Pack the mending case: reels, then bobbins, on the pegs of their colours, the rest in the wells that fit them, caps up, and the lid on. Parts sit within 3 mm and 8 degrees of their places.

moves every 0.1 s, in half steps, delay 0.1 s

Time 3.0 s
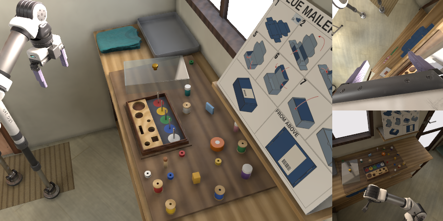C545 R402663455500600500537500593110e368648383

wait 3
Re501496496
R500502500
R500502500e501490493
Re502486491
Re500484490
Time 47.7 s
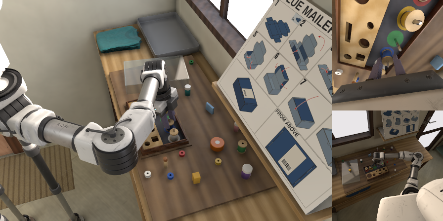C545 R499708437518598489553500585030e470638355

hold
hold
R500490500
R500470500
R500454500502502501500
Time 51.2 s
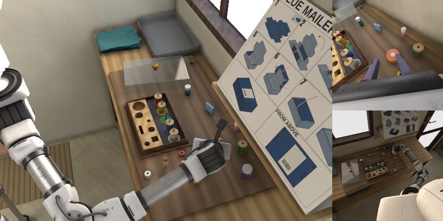C545 R537701412515564575598501480047e446675331

R594500510
R579500509
R556500506
R532500505
R513500503
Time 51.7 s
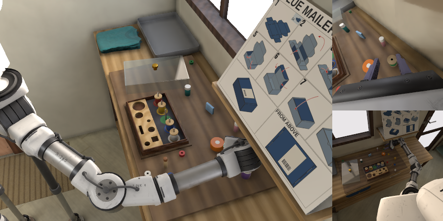C545 R559702414515564575598501480047e463669347

hold
hold
hold
R502518504
R502534507
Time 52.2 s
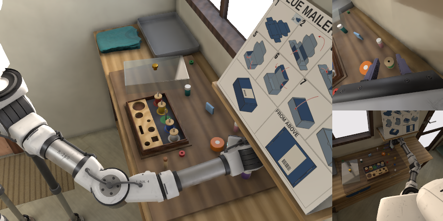C545 R561702414515565575598500480047e464669349

R502536507
R500524503
R500512500
hold
hold
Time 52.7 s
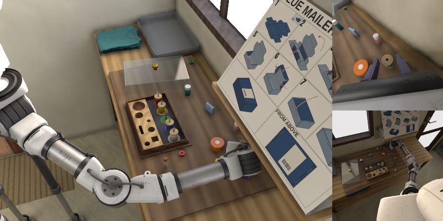C545 R561709415515565575598500480047e464672350

R499500502500500500479
hold
R500500500
hold
hold
hold
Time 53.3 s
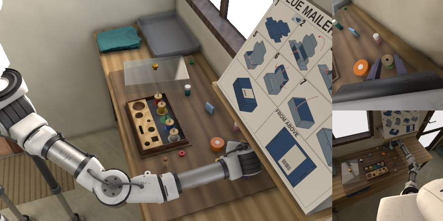C545 R561709415515564575598500480030e464672350

R500498500
R496490505500502500494
R489480514500506500500
R473476537500512500500
R456476559500520500500
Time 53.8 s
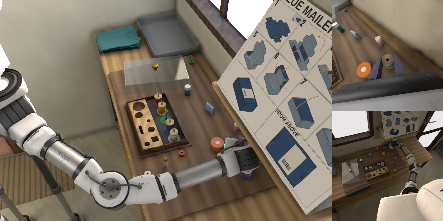C545 R560706417518565574597500477029e463672349

R444476575500526500500
R443476580500532500500e472490461
R441476581502534501500e484480472
R440476583502536501500e495464481
R440476580502538501500e508460496
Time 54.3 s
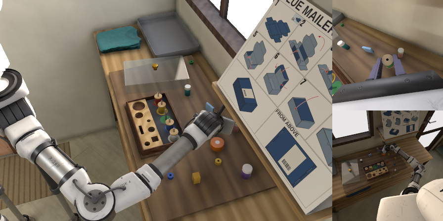C545 R545700438538564567587500451029e456670338

R439480577502538501500e515474510
R440480570500538500500e521496524
R435478561500538500500
R422474541502540501500
R412470518502540501500
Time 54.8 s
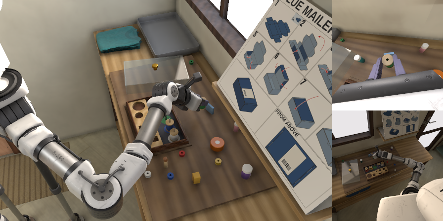C545 R527694456558564550566500425029e460665341

R408470491500538500500
R404474473499536502500
R406484464499532502500
R416496467499526502500
R443512478499518502500e505502504
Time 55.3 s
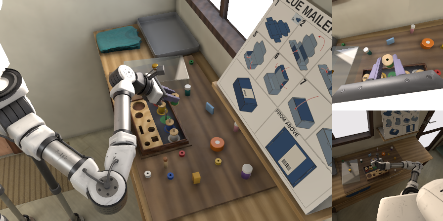C545 R502687452571564530538500408029e462667345

R471524488499510502500
R489520494499506502500
hold
R500502500
hold
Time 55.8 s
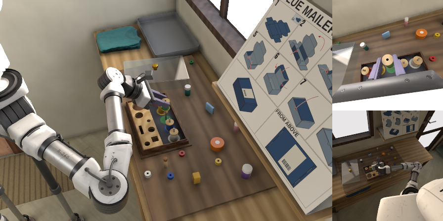C545 R496690449573564524531500405029e462668346

R500502500
R499504502
R498506503
R499510502498500499500
R500514500
R500522500
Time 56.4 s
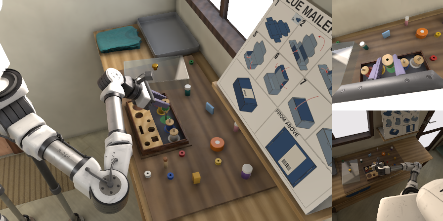C545 R495692450573564524531499405029e462669347

R500532500
R500540500
R500544500
R500540500
R500534500
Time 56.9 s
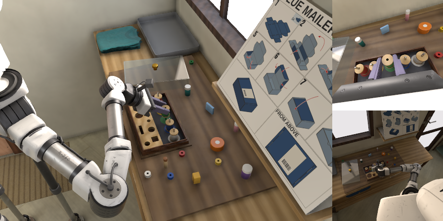C545 R495700450573564524531499405029e461673346

R500524500
R500516500
hold
hold
R500504500500500500510
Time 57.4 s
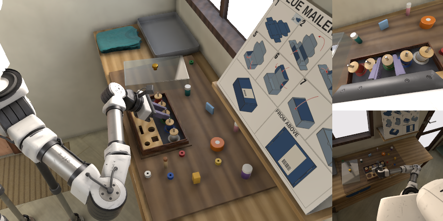C545 R495706450573564524531500405029e459676345

R500504500500500500507
hold
hold
R501502498499500502500
hold
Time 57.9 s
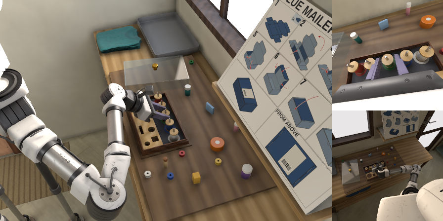C545 R495706450573564524531500405039e459676345

R500496500
R500480500
R498456499499500502500
R496430492497500510500e516458502
R492416478494500521500
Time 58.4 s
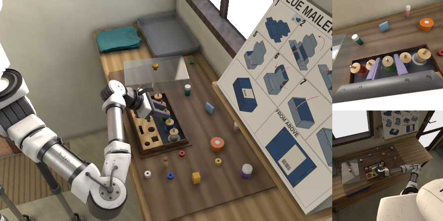C545 R495702449573564524531499405036e460674346

R486424453492500527500
R480446431491500531500
R479480417490500535500
R478510409489500537500
R476532410490500535500
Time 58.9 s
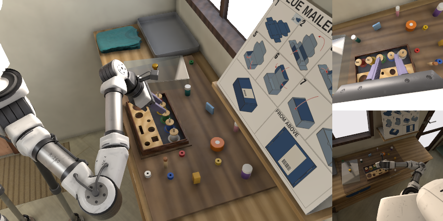C545 R491686435555582518531500405036e457663338

R478542414488500534500
R479548417487500536500e448478449
R477550416489500537500e447472454
R476550410488500534500
R476550410490500533500
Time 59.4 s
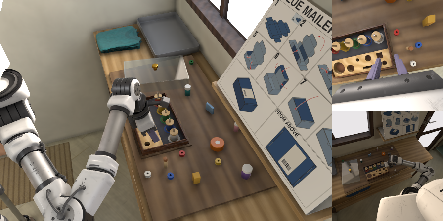C545 R485697412525597508531500405036e442662324

R478550414489500530500e452476467
R481544424491500524500e457468471
R487532442494500513500
R492522461498500506500
R498512480
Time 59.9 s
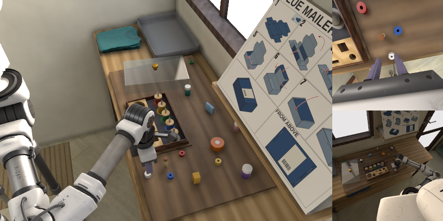C545 R480709391501600501532500405036e429659316

hold
hold
hold
R502514501
R503526502499500502500
R503526502
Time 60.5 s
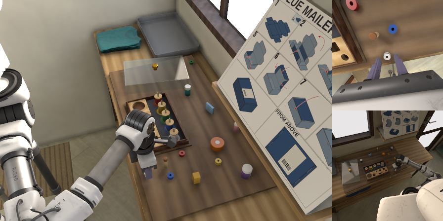C545 R480711388501600500532500405036e427660315

R502520501
hold
hold
R500500500500500500480
hold
hold
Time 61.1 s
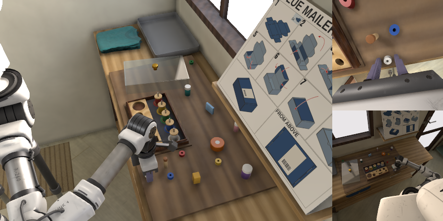C545 R480716389500600500532500405036e428662315

hold
hold
hold
R500496500
R502480501500500500496
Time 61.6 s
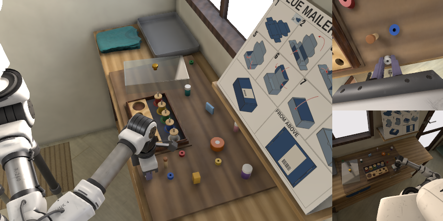C545 R480716389500600500532500405019e428662315

R504458508
R515438527
R527430549
R540440569502500501500
R547456583
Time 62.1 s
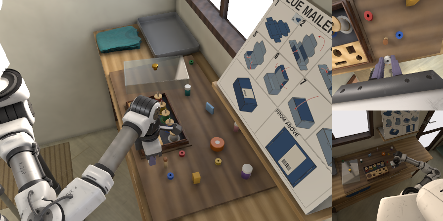C545 R485702396500600499532500405019e435655318

R552470589e590484570
R552478592
R550486588
R546494577
R532504556
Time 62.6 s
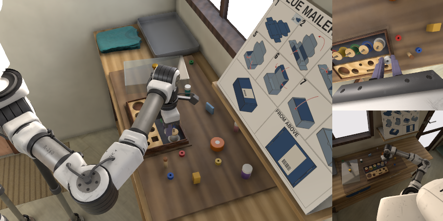C545 R498695420499600500531500405019e458649337

R520512533
R509510515
hold
R500500500
hold
hold
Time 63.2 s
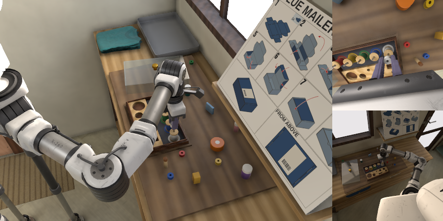C545 R502697426500600500531500405019e464649344

R501504498
R502508497
R502512497498500499500
R501516498
R500520500
R500524500
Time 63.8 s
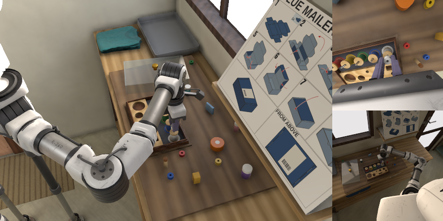C545 R502699426500600499531499405019e464650344

R500520500
R502514501
R500508500
hold
hold
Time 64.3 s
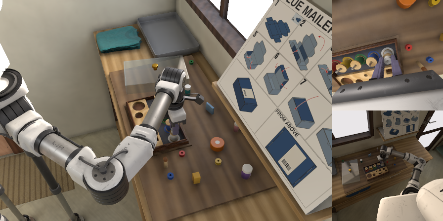C545 R502704426500600499531499405019e464652344

hold
R500500500500500500510
R500500500500500500507
hold
hold
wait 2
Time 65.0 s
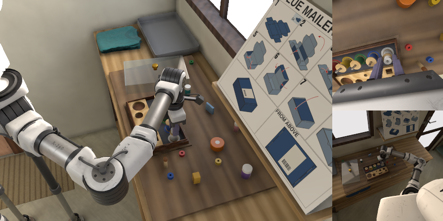C545 R502704426500600499531499405026e464652344

R501488498
R500468497500502500500
R497452478500510500500
R495444445500522500500
R492452420502532501510
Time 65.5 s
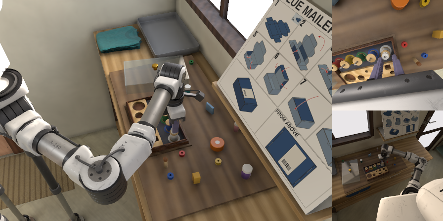C545 R502697422500600499526499404026e463649343

R491466411502536501500e446478440
R491484411500538500500
R491496414500538500500
R491514417500538500500
R492534423500538500500
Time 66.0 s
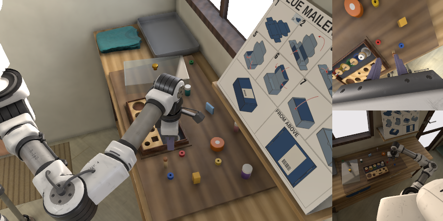C545 R500691399500600500492500400036e448645327

R494558437499536502500
R496578456499532502500
R499576476500524500500
R500558490500514500500
R500532497500506500500
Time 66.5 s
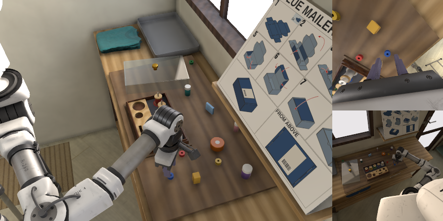C545 R499707386500600500465500406036e437653320

R500514500
hold
hold
hold
R502514501
R503526502
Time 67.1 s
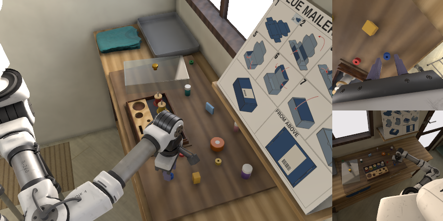C545 R499710386500600500463500407036e437655319

R503528502
R502520501
R500510500
hold
hold
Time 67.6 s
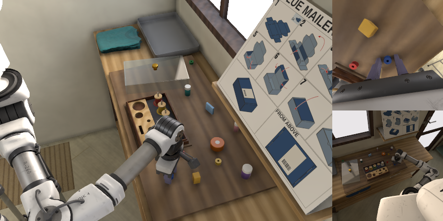C545 R499716387500600500464500407036e437657320

R500500500500502500480
Re498506499
hold
hold
hold
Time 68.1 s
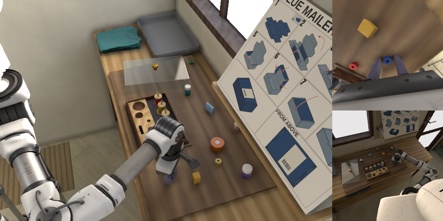C545 R499716387500600500463500407031e437658320

hold
hold
hold
R499490502500500500495
R499472502
R499448504
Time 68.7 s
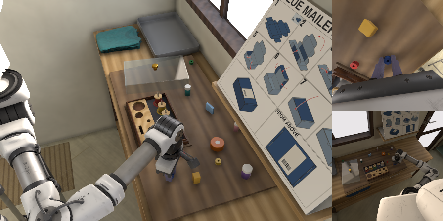C545 R499714387500600500463500407020e437658320

R500426510
R500414523
R499414540
R499430560e544464532
R499454578500498500500e553476542
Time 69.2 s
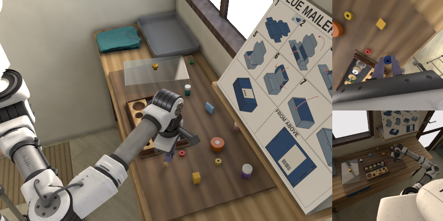C545 R499694393500600500463500407020e441647322

R500480591e562488554
R501504600
R501518600
R499524598
R498524593
